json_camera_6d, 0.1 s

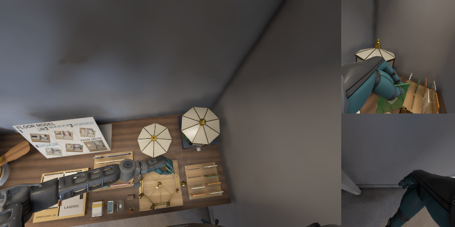R 258 725 912, -33 16 93, 84 51 21, 96, tips 15 -12 123, 21 106 124, 4 106 125, -13 107 122. L 1 297 716, 62 61 49, -65 75 -9, 0, tips 16 -40 123, 20 -53 125, 3 -51 124, -12 -49 121. Base. Head -7 69. Camera 1740, 0 -36 -93
{"right": {"position": [0.258, 0.725, 0.912], "rotation": [0.440, -0.845, 0.305, 0.835, 0.509, 0.206], "gripper": 0.096, "thumb": [0.015, -0.012, 0.123], "index": [0.021, 0.106, 0.124], "middle": [0.004, 0.106, 0.125], "ring": [-0.013, 0.107, 0.122]}, "left": {"position": [0.001, 0.297, 0.716], "rotation": [0.426, 0.266, -0.865, -0.655, 0.750, -0.091], "gripper": 0.000, "thumb": [0.016, -0.040, 0.123], "index": [0.020, -0.053, 0.125], "middle": [0.003, -0.051, 0.124], "ring": [-0.012, -0.049, 0.121]}, "base": [0.000, 0.000, 0.000], "head": [-0.118, 1.200]}

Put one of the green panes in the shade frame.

{"right": {"position": [0.258, 0.724, 0.912], "rotation": [0.440, -0.845, 0.305, 0.835, 0.510, 0.207], "gripper": 0.096, "thumb": [0.015, -0.012, 0.123], "index": [0.021, 0.106, 0.124], "middle": [0.004, 0.106, 0.125], "ring": [-0.013, 0.107, 0.122]}, "left": {"position": [0.004, 0.299, 0.725], "rotation": [0.420, 0.254, -0.871, -0.662, 0.742, -0.103], "gripper": 0.000, "thumb": [0.017, -0.073, 0.105], "index": [0.019, -0.029, 0.113], "middle": [0.004, -0.043, 0.119], "ring": [-0.011, -0.046, 0.119]}, "base": [0.000, 0.000, 0.000], "head": [-0.118, 1.200]}
